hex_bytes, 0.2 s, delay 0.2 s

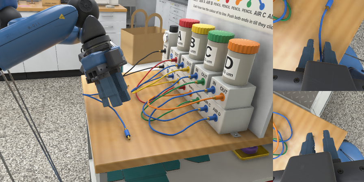R -27 274 487, 42 85 -32, -60 0 -80, 21. L -66 363 627, 32 84 -44, -81 0 -59, 21. Base. Camera 415, 2 46 89, 100 -5 0

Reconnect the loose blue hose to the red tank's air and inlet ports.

7B07B583E7A1800897C7A7897787948E57FC686C59800800800
